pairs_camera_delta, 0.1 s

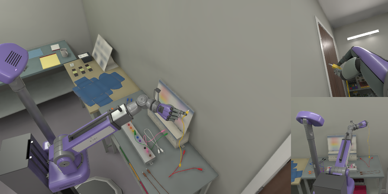R 196 85 1007, 96 27 10, 6 16 -99, 0, tips 15 38 123, 16 60 122, 7 33 70, -8 29 64, -17 31 56. Base. Camera 1392, -3 -71 -70

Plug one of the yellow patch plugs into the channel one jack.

position x=-1 y=+1 z=+0 rotation rx=+0.4 ry=-0.2 rz=+0.2 thumb thumb_x=+1 thumb_y=+10 thumb_z=-4 index index_x=+1 index_y=-7 index_z=-2 middle middle_x=+0 middle_y=+0 middle_z=+0 ring ring_x=+0 ring_y=+0 ring_z=-1 little little_x=+1 little_y=+0 little_z=+1 | base forward=+0 left=+0 turn_left=+0.0
